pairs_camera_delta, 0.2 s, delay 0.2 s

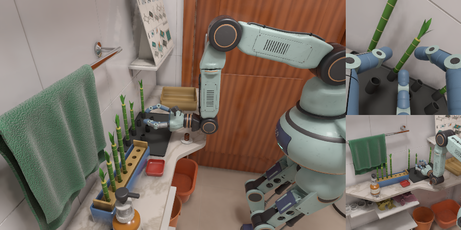R -103 12 913, -99 -7 9, 11 -51 85, 36, tips 0 -26 147, 23 13 147, -23 13 147. Base. Camera 594, 1 -86 -51

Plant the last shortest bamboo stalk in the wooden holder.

position x=-13 y=-12 z=+22 rotation rx=+0.0 ry=+3.8 rz=+1.9 grip=-1 thumb thumb_x=+0 thumb_y=-1 thumb_z=+0 index index_x=+1 index_y=+0 index_z=+0 middle middle_x=+0 middle_y=+0 middle_z=+0 | base forward=+0 left=+0 turn_left=+0.0
